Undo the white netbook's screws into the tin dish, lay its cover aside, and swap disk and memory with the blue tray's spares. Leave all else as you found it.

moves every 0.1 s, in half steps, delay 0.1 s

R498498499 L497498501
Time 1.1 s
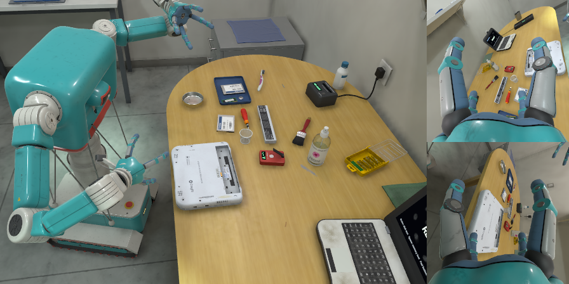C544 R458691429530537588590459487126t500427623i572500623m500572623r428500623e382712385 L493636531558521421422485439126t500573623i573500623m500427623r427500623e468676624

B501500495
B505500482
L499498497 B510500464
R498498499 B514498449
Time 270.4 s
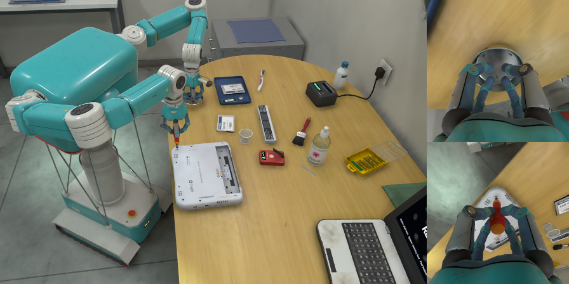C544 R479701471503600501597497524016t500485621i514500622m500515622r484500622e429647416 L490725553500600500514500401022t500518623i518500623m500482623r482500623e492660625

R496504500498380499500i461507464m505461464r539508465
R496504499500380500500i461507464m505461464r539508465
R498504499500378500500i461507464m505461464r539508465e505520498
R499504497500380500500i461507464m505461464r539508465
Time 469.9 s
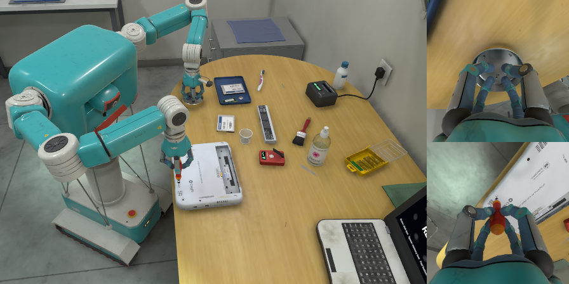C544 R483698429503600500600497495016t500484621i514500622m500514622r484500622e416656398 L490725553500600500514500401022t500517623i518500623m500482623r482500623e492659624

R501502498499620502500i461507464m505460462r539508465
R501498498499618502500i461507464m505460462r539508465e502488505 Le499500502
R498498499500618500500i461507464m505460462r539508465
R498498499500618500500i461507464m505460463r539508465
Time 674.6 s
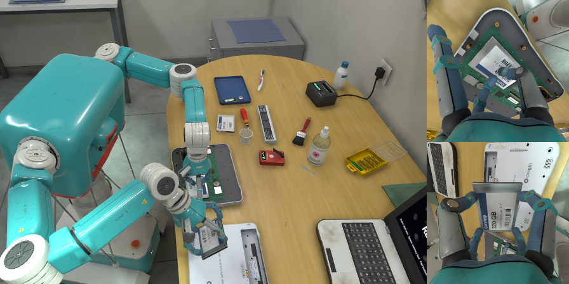C544 R505693367552585491431548554087t500450623i551500623m500550624r448500623e419662331 L496719430500600500401500486002t500507620i593500611m500492620r407500611e484669501

Lt500499500i502500498m500502499r498500498
Lt500503502i496500503m500496503r501500501
L499496502i501500499m500499501r496500496
Lt500505503i502500498m500495504r497500497
hold
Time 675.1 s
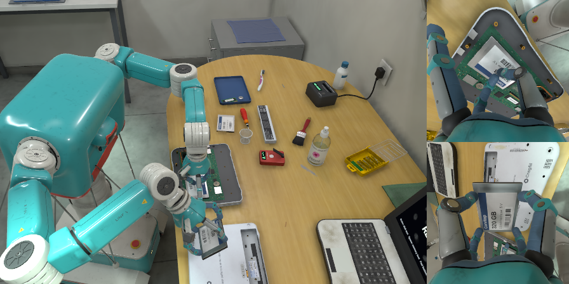C544 R505693367552585491431548554087t500450623i551500623m500550624r448500623e419662331 L496719430500600500401500486001t500508621i593500611m500493620r409500613e484669502

Lr498500498
L497498501r498500498
Lm500499500
hold
Lr496500497
hold
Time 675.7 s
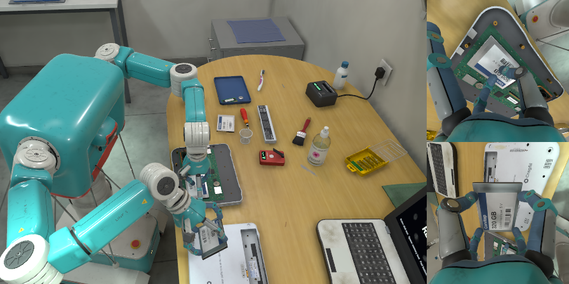C544 R505693367552585491431548554087t500450623i551500623m500550624r448500623e419662331 L496719431500600500401500486009t500511623i596500608m500489623r410500614e484669502

hold
L497506501r497500497
L497514501r497500497
L499516502r497500497
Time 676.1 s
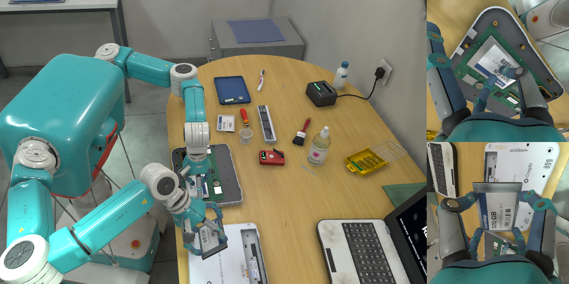C544 R505693367552585491431548554087t500450623i551500623m500550624r448500623e419662331 L496720431500600500401500486009t500511623i596500608m500489623r407500611e484669502

L500514500
L498514499
L500520500
L500528500
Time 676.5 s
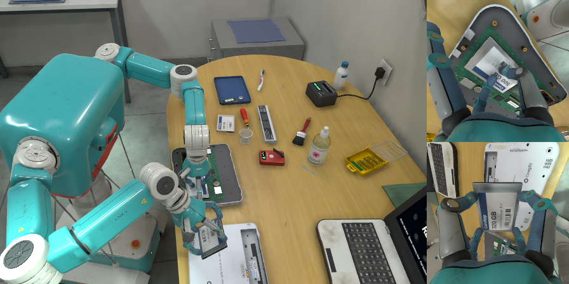C544 R505692367552585491431548554087t500450623i551500623m500550624r448500623e419662331 L496722431500600500401500486009t500511623i596500608m500489623r407500611e484670502

L500534500
L500542500t500498499m500503499r497500497
L500546500t500494498i497500502m500509496r499500499
L500546500t500489495i496500504m500517492r501500501
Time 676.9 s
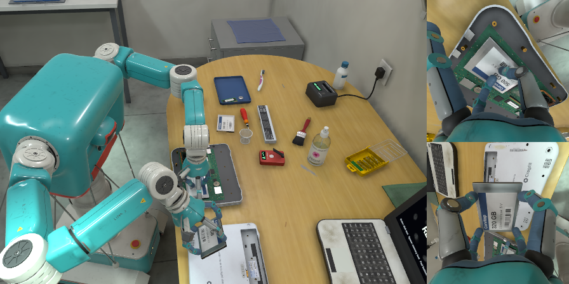C544 R505692367552585491431548554087t500450623i551500623m500550624r448500623e419662331 L496722431500600499401500486009t500511622i596500608m500488622r407500611e484671502

Lt500484491i495500504m500524485r503500502
L512540502t500485491i495500504m500523483r504500503
Lt500488493i495500504m500520486r504500503
L513534505t500489494i494500504m500519487r506500504
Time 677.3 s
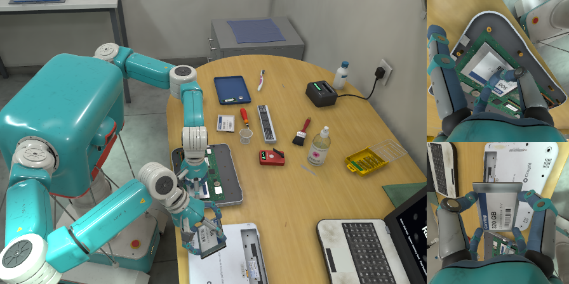C544 R505692367552585491431548554087t500450623i551500623m500550624r448500623e419662331 L494723430499600499401499487000t500504617i591500613m500496618r411500614e484671502

L513522505m500518488
L513506505t500490495i494500504m500516489
L511494504t500492496i494500503m500514491r504500502
L505484504t500494498i494500503m500511494r504500502
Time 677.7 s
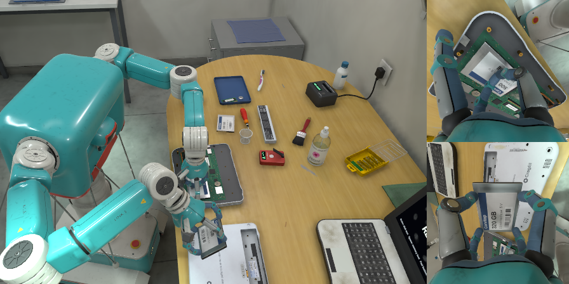C544 R505693367552585491431548554087t500450623i551500623m500550624r448500623e419662331 L495723430499600499401499486000t500504618i585500617m500497618r416500618e484671502

L501476503t500506504i512500491m500492505r490500493
L498474499
R498498499 L498484499t500505503i514500491r489500492
Li505500496r493500494
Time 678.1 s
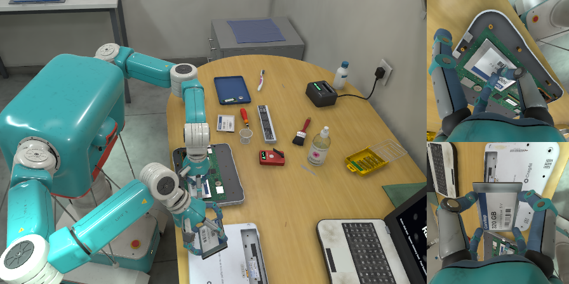C544 R505692367552585491431548554087t500450623i551500623m500550624r448500623e419662331 L496720431500600500401500486003t500508622i590500613m500492621r411500614e484669502

Li502500498
hold
Lt500504500i502500498m500496500
Lt500513500i502500498m500487500
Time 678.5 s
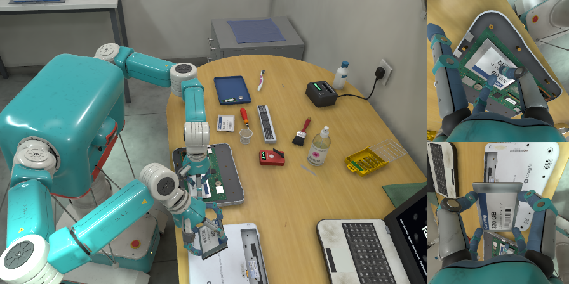C544 R506693367552585491431548554087t500450623i551500623m500550624r448500623e419662331 L496719431500600500401500486009t500511623i593500611m500489623r404500609e484668502

L500498500t500520500i502500498m500480500
Lt500525500m500474500
L500498500t500523499i502500498m500475500
Lt500515500i504500496m500483500
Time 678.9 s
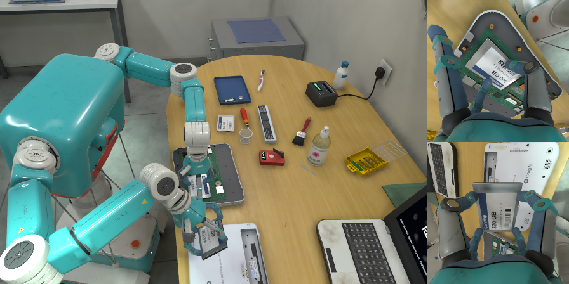C544 R505693367552585491431548554087t500450623i551500623m500550624r448500623e419662331 L496719431500600500401500486045t500530624i592500612m500472623r404500608e484668502

L501498498
hold
Lt500501500
L500498500
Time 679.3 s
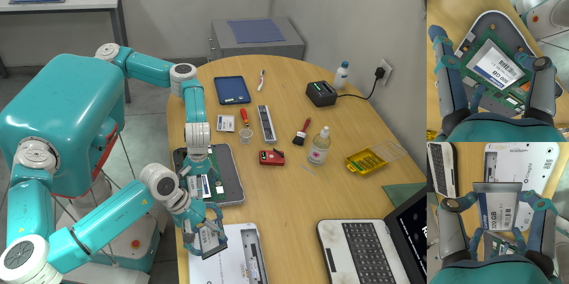C544 R505693367552585491431548554087t500450623i551500623m500550624r448500623e419662331 L497719430500600500401500486077t500545623i592500612m500455623r404500608e484669502

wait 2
L500498500
L500500500
hold
L498498499
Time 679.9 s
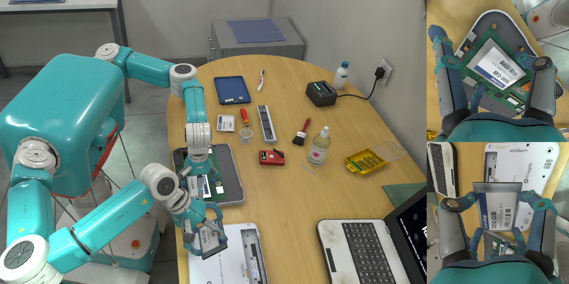C544 R505693367552585491431548554087t500450623i551500623m500550624r448500623e419662331 L497719430500600500401500486077t500545623i592500612m500455623r404500608e484669501

L499498497500498500500
L501498498
hold
L500498500
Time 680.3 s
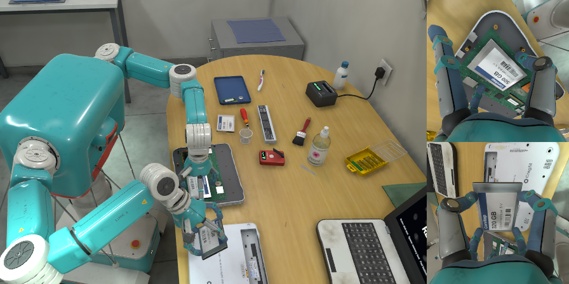C544 R505693367552585491431548554087t500450623i551500623m500550624r448500623e419662331 L497720430499600500401499485077t500545623i592500612m500455623r404500608e484669501

hold
hold
L500498500
hold
L501500498
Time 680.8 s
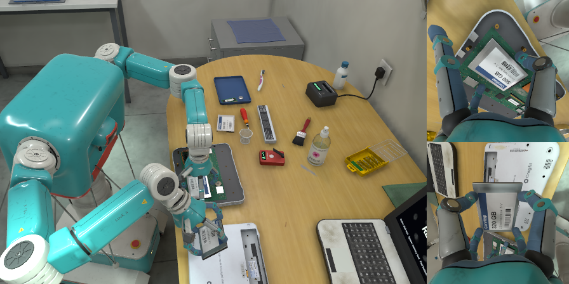C544 R505693367552585491431548554087t500450623i551500623m500550624r448500623e419662331 L498720430499600500401499485077t500545623i592500612m500455623r404500608e484669501

L498506499
L498512499
L497512501
L497510501
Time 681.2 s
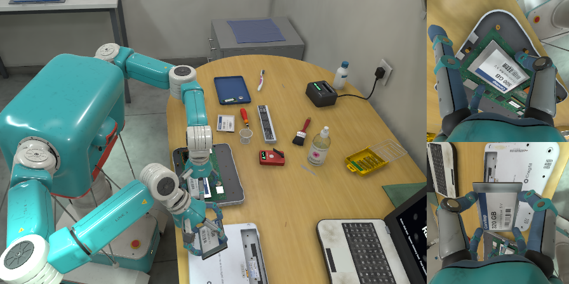C544 R505693367552585491431548554087t500450623i551500623m500550624r448500623e419662331 L498722429499600500401499485077t500545623i592500612m500455623r404500608e483670500

hold
L500500500
Lt500496500m500504500
Lt500495500m500505500
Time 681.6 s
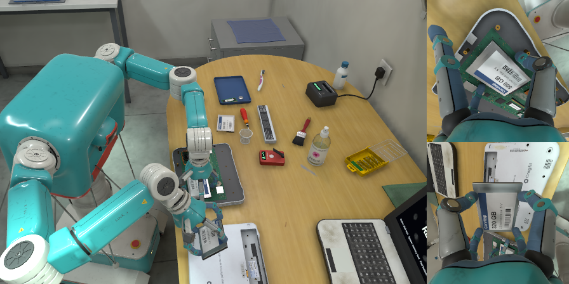C544 R505693367552585491431548554087t500450623i551500623m500550624r448500623e419662331 L498723429499600500401499485077t500545623i592500612m500455623r404500608e483671500

Lt500495500m500505500
Lt500495500m500505500
Lt500495500m500505500
Lt500496499m500505499
Lt500490498i502500498m500514497r504500503
Lt500484496i499500501m500523494r505500504
Lt500483495i497500503m500525493r505500504
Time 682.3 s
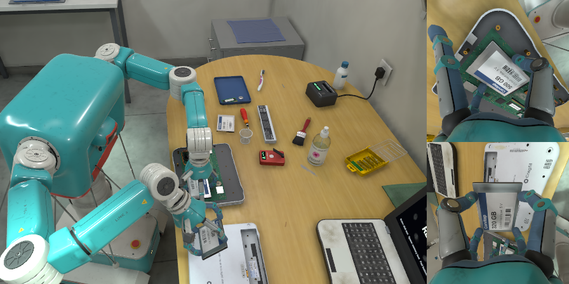C544 R505693367552585491431548554087t500450623i551500623m500550624r448500623e419662331 L498723429499600500401499485066t500539623i592500612m500460623r405500609e483671500

Lt500482495i496500503m500526493r505500504
Lt500488497m500518496r505500504
Lt500489498m500516496r506500504
Lt500488497i498500501m500518495r506500504
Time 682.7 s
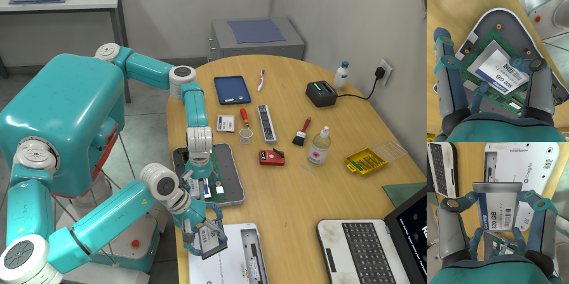C544 R505693367552585491431548554087t500450623i551500623m500550624r448500623e419662331 L498723429500600500401500485055t500534622i588500615m500466622r411500614e483670500

Lt500487497i498500501m500519495r506500504
Lt500487496i497500502m500521494r506500503
L497502501t500486496i495500503m500522493r506500503
L497500501
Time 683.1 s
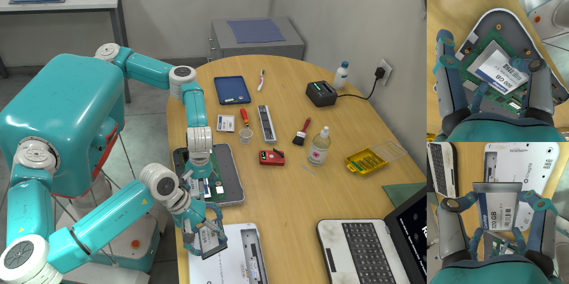C544 R505693367552585491431548554087t500450623i551500623m500550624r448500623e419662331 L498723429500600500401500485055t500534622i585500617m500465622r417500618e483670500

L497496501t500485495m500523492r504500502
Li497500502r504500502
L497494501
hold
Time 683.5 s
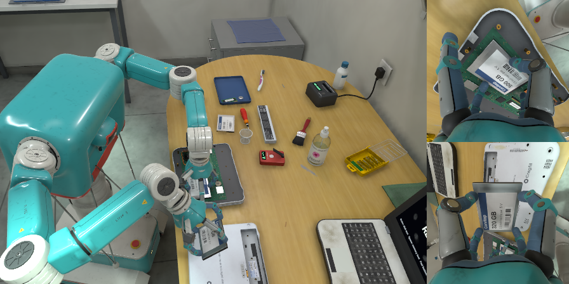C544 R506693367552585491431548554087t500450623i551500623m500550624r448500623e419662331 L498722429500600500401500485055t500534622i581500620m500466623r423500621e483670500

hold
L497496501t500487496i502500499m500520494r499500499
Lt500497499i507500496m500508498r491500495
L497498501t500508500i511500493m500494500r482500489
Lt500512501i509500493m500489501r485500491
Lt500513501m500488501r490500493
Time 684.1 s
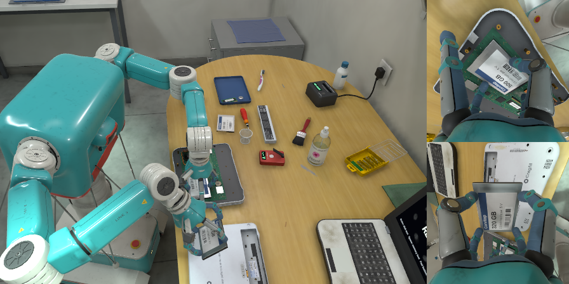C544 R506693367552585491431548554087t500450623i551500623m500550624r448500623e419662331 L498722429500600500401500485056t500534622i586500617m500465623r416500617e483670500

Li504500497m500489500r493500495
L498494499t500502500m500496500
L498488499t500499500m500500499
L498480499i503500497m500502500
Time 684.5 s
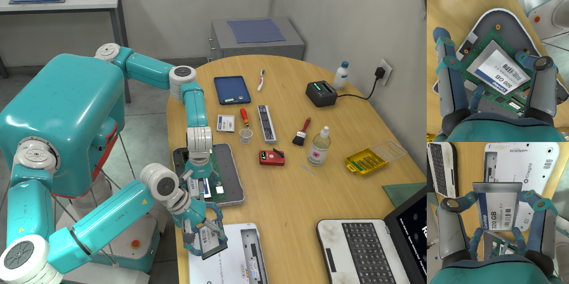C544 R506693367552585491431548554087t500450623i551500623m500550624r448500623e419662331 L498722429499600500401499485080t500546623i590500614m500453623r405500609e483670500

L499472502i503500497
L499458502i503500497
L497450501i507500494
L498466499
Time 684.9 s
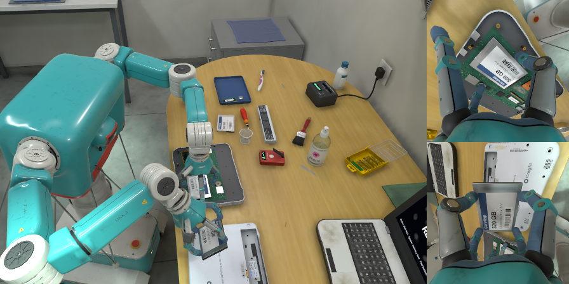C544 R506693367552585491431548554087t500450623i551500623m500550624r448500623e419662331 L498717429500600500401500485077t500545623i591500613m500455623r404500608e483667500

L498486499i506500495
Li502500498
hold
L497496501
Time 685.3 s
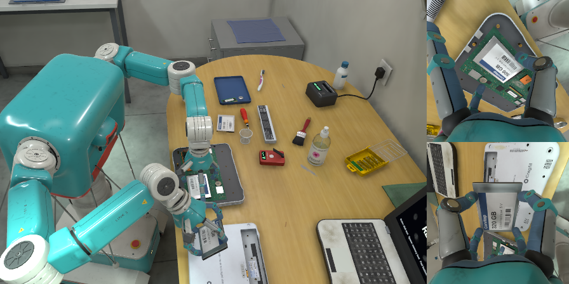C544 R506693367552585491431548554087t500450623i551500623m500550624r448500623e419662331 L498713429499600500401499485077t500545623i596500608m500455623r404500608e483665500

L499488502
R498496506498498499500 L499478502
R494494521493490502500 L499460502
R489492541488482504500 L501444509499500497500t500496500m500504500
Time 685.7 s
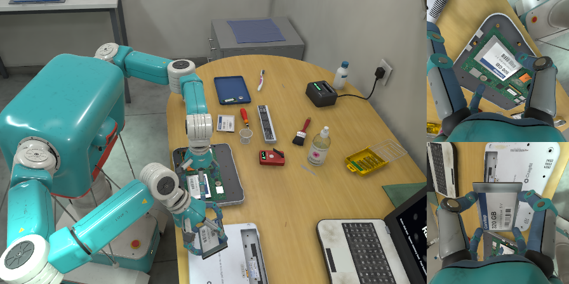C544 R505693367552585491430549553087t500450623i551500623m500550624r448500623e419662331 L498710429499600500401499485077t500545623i596500608m500455623r404500608e483664500

R487492551486476503500 L507444539495504490500t500495500m500505500
R487492553485476505500 L515454574490510481500t500495500m500505500e543486595
R489492553487476506500 L520468599488512476500t500495500m500505500e548492629
R487490553487476506500 L522482611486514474500t500496499i499500501m500506499e539498641
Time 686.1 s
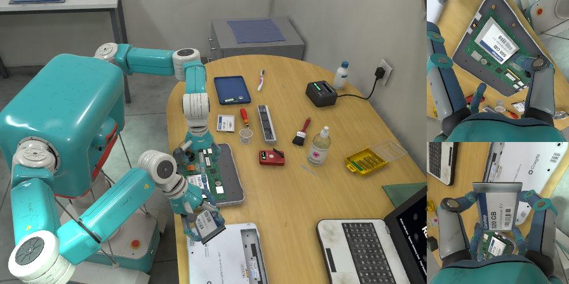C544 R503692378551586491421551535087t500450623i551500623m500550624r448500623e424661333 L500699440509599495401509489068t500540623i596500608m500459623r404500608e487659510

R485492550486476503500 L520488612487514472500t500486497i496500503m500520495r503500502
R487492551486476503500 L520488612487514472500t500496499i499500500m500505499r501500500
R488494549487476506500 L520490612489514472500t500502501i501500499m500497501r499500499
R489492547488478504500 L520490612490514471500
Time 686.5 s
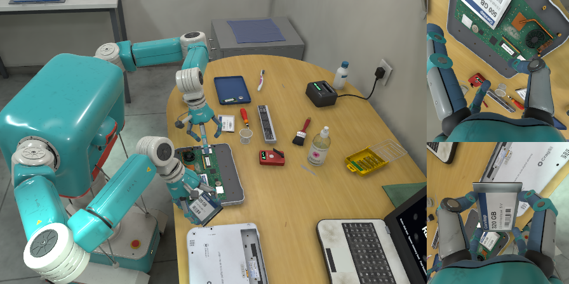C544 R500691389550586491415551515087t500450623i551500623m500550624r448500623e430660337 L506697464529594483404529497047t500532622i594500610m500471621r406500610e492658541

R492492531493486502500 L521488615490514469500i501500499r499500499
L522488613490512469500
L520490601491510473500
R498498499500500500500 L516492589494510476500i501500500
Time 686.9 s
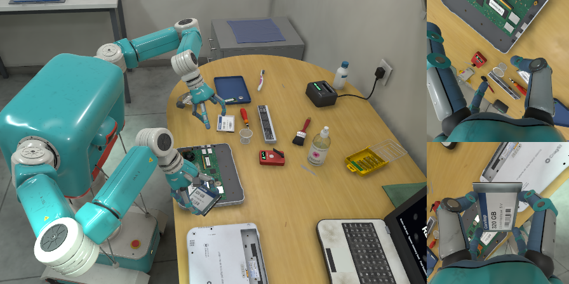C544 R499690394549587491413550505087t500450623i551500623m500550624r448500623e434659339 L510695488548584473414550503060t500537623i595500609m500464623r404500608e485660571

L511492566496506482500
L507494539498504489500
L504496517
R498496499
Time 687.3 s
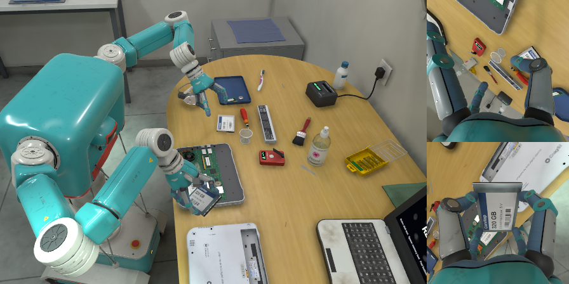C544 R499690394549587491413549505087t500450623i551500623m500550624r448500623e434659339 L513694500556577469421560506060t500537623i597500608m500464623r404500608e475660588

hold
hold
hold
B500500504
B501500510
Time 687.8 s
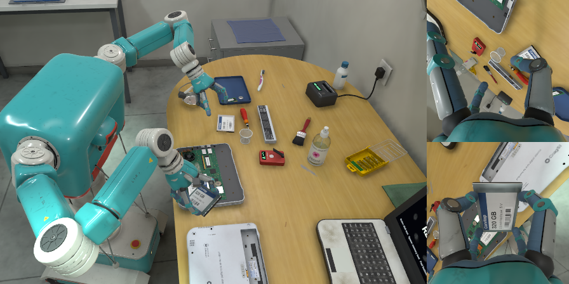C544 R499690394549587491413550505087t500450623i551500623m500550624r448500623e434659339 L513694500556577469420560506060t500537623i596500608m500464623r404500608e474660589

B502500519
B502501528
R499496504 L497496503 B502502535
B503503541
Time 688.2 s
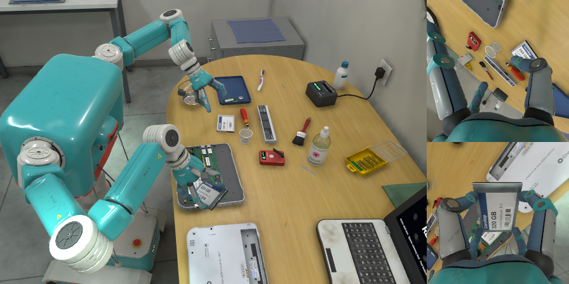C544 R504690400550587494413550500087t500450623i551500623m500550624r448500623e441659341 L512694507558577472420560501060t500537623i596500608m500464623r404500608e469660592

B504504545
B504506550
L499498502 B505508554
B505510559
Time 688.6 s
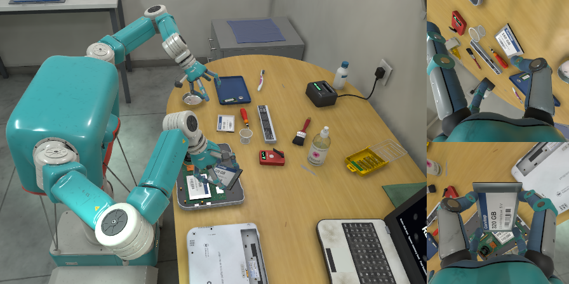C544 R516690417550587502414550486087t500450623i551500623m500550624r448500623e461659349 L507694524561577481421560489060t500537623i596500608m500464623r404500608e453660601

R501498503 B505512562
L500498500 B505514565
B506517567
B506520569
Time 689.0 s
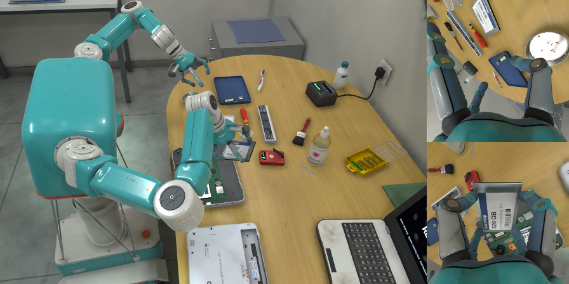C544 R528690444548587513419550468087t500450623i551500623m500550624r448500623e488659365 L496694547564577495425560472060t500537623i596500608m500464623r404500608e428660610

R499498502 B506523568
B507526569
B508529569
B509531567
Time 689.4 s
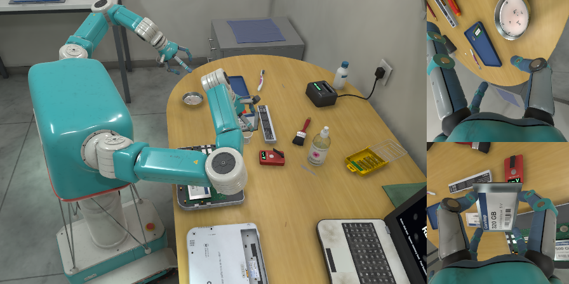C544 R534690478543587524430550449087t500450623i551500623m500550624r448500623e516660391 L477694569563577511435560454060t500537623i596500608m500464623r404500608e396660613

B511534561
L500498500 B512537559
B512539558
B511541555
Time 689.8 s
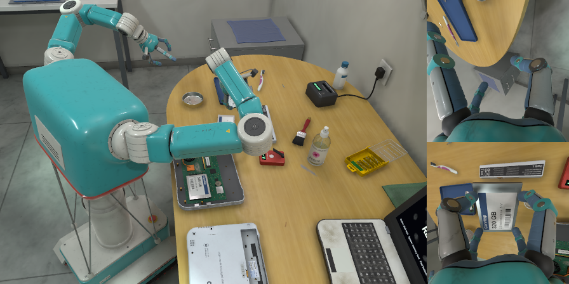C544 R533690512536587534444549433087t500450623i551500623m500550624r448500623e537660424 L455694587558577526448560439060t500537623i596500608m500464623r404500608e365660609

R500496500 B511544551
B510546546
B509549542
B508551536
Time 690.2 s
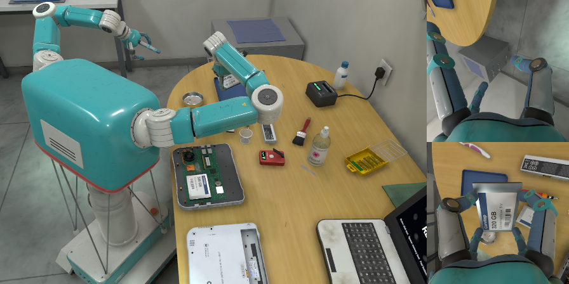C544 R526690542528587541460549423087t500450623i551500623m500550624r448500623e549659457 L435694598552577538462560430060t500537623i596500608m500464623r404500608e341660600

B508553530
B507555525
B505556519
R499496497 B504558511
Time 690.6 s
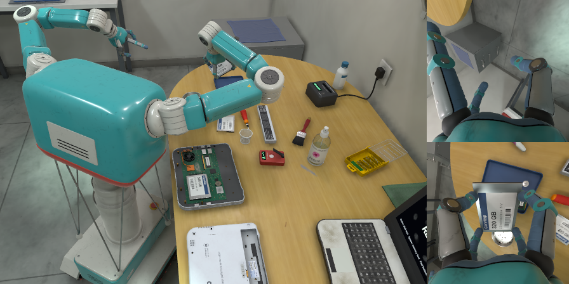C544 R518690562522587545472549418087t500450623i551500623m500550624r448500623e553659483 L419694604545577545473560425060t500537623i596500608m500464623r404500608e325660591

R500496496 B503560504
B502561496
R500496496 L501496498 B500562490
hold
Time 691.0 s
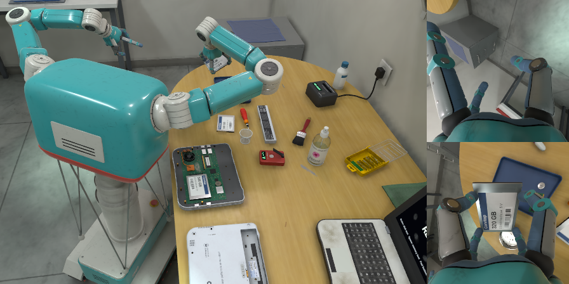C544 R515690570519587546476549416087t500450623i551500623m500550624r448500623e554659494 L414694606543577548477560423060t500537623i596500608m500464623r404500608e319660587

hold
hold
hold
hold
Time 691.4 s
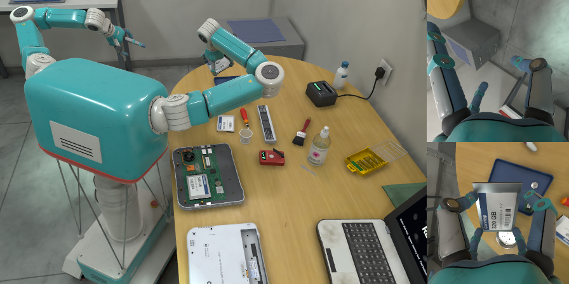C544 R516690567520587546475550417087t500450623i551500623m500550624r448500623e554659490 L416694606544577547476560424060t500537623i596500608m500464623r404500608e322660589

hold
hold
hold
hold
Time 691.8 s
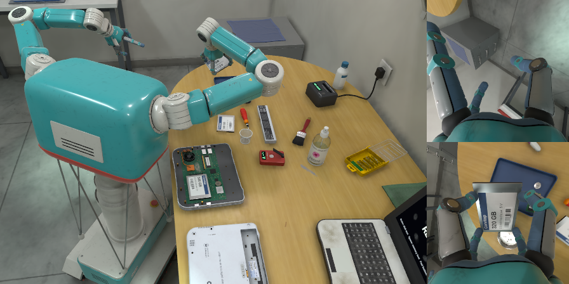C544 R516690567520587545474549417087t500450623i551500623m500550624r448500623e554659492 L416694606544577547475560424060t500537623i596500608m500464623r404500608e321660588

hold
R504504506497502503500 B500500500
R512516513491506507500
R521530523484512515500
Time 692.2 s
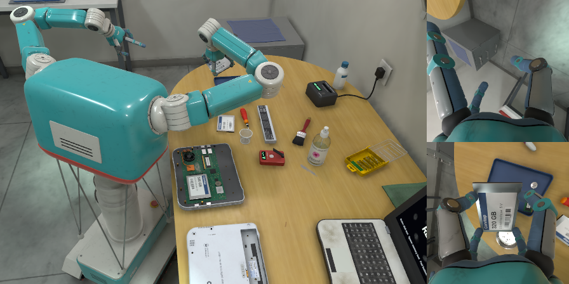C544 R519691565521588543471548417087t500450623i551500623m500550624r448500623e554660490 L419694606545577546474560425060t500537623i596500608m500464623r404500608e322660590

R529548543474518522500 L495500502
R535552543469522525500 L495496496
R543558544466526523500
R543560544466526522500 L504498500
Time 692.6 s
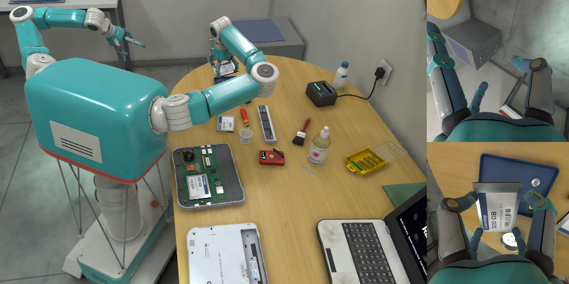C544 R525702575510597523454525415087t500450623i551500623m500550624r448500623e552664498 L417694606544577546475560424060t500537623i596500608m500464623r404500608e322660590

R538552540470524518500
R526534527478516513500
R515520516487510506500
R508508507495506502500
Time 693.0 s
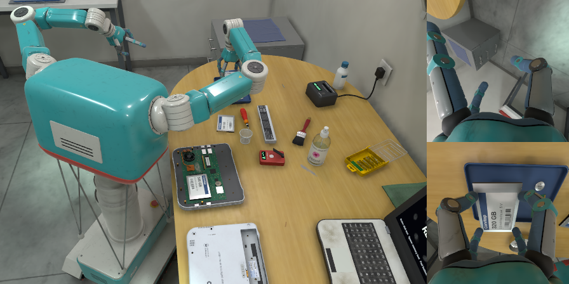C544 R531712582500600502440501420087t500450623i551500623m500550624r448500623e545669510 L417694606544577546475560424060t500537623i596500608m500464623r404500608e322660590

hold
hold
hold
R498506499
R498518499
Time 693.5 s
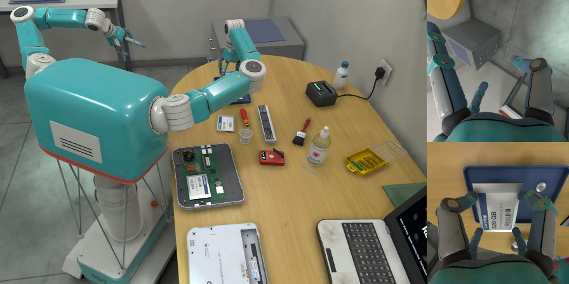C544 R532713583500600500439500421087t500450623i551500623m500550624r448500623e543670511 L417694606544577546475560424060t500537623i596500608m500464623r404500608e322660590

R497530501
R499538502
R500540500
R501534498
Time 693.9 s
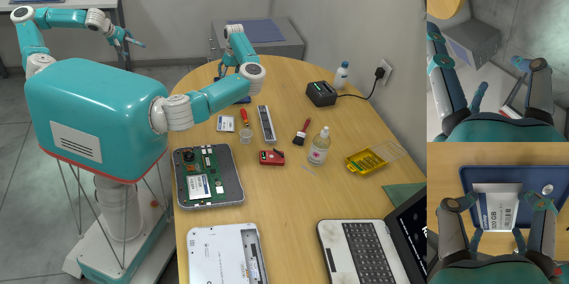C544 R532720583500600500439500421087t500450623i551500623m500550624r448500623e543674511 L417694606544577546475560424060t500537623i596500608m500464623r404500608e322660590

R499524497
R499514497
R498504499
hold
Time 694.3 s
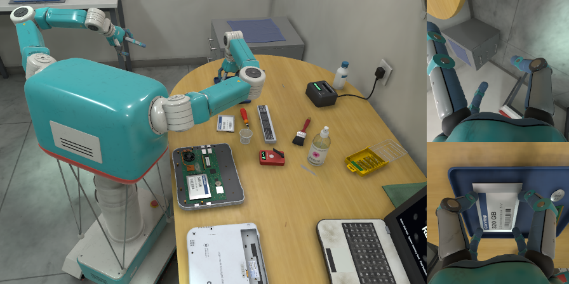C544 R532726583500600500439500421087t500450623i551500623m500550624r448500623e543677511 L417694606544577546475560424060t500537623i596500608m500464623r404500608e322660590

hold
Rt500533493i448500481m500448481
Rt500525497i459500490m500460490r542500490
Rt500505501i486500500m500486500r516500500
